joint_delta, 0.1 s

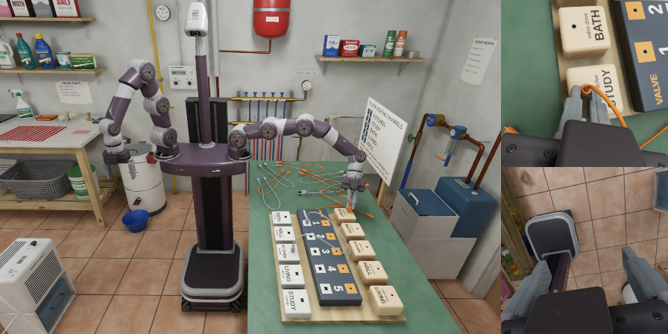R joints 31 5 1 135 0 39 -31, 284 -324 195, 0 0 -100, 0 -100 0, 94. L joints 74 68 -3 58 -137 -64 67, 339 680 87, 59 -17 -79, -28 -96 0, 12. Torso joints 771. Base. Camera 1330 242 823, -88 0 -48, -1 100 1

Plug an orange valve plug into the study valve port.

R498499499500499502503500 L498506503499493507502488 B500500500
